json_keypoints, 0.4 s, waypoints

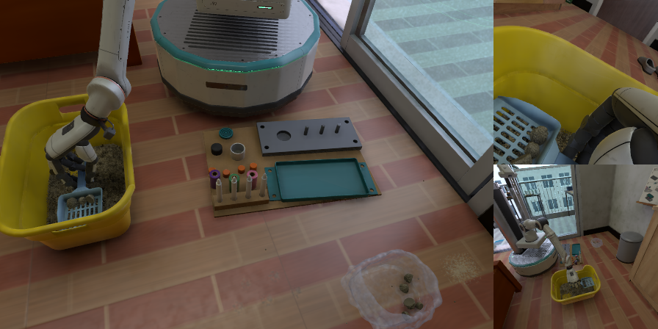R 692 -371 107, 18 1 -98, 39 -92 7, 16, tips 20 46 177, 31 83 180, 6 83 180, -15 59 157, -32 63 143. Base. Camera 1213 119 895, -62 -2 -78, -9 100 4
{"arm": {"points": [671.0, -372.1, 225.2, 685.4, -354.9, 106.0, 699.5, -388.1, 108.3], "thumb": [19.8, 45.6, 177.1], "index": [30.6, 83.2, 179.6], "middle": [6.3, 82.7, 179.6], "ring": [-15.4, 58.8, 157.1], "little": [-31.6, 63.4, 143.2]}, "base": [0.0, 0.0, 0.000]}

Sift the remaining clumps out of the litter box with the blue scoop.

{"arm": {"points": [787.8, -318.3, 224.8, 805.6, -307.7, 106.1, 814.2, -327.9, 107.6], "thumb": [22.4, 70.2, 169.3], "index": [29.2, 70.5, 176.0], "middle": [6.7, 71.6, 174.8], "ring": [-15.4, 58.9, 157.2], "little": [-31.8, 63.4, 143.1]}, "base": [-0.1, 0.0, 0.000]}
